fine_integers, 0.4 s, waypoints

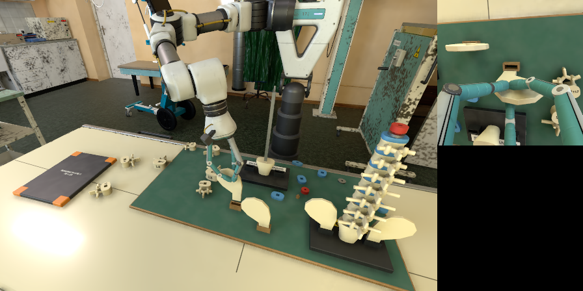R 580 -130 848, 0 22 -98, -52 -83 -19, 5, tips 0 -8 198, 5 1 199, -12 7 200. Base. Camera 1051 3 1253, -80 -30 -52, -34 94 -1
58034,-12986,84757,-28168,7955,920,489,0,-775,19839,512,75,19856,-1184,670,19970,0,0,0

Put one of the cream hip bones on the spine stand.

47307,-12129,87056,-28099,7938,986,0,0,-249,19615,-487,-26,19456,-12,36,19517,2,29,1
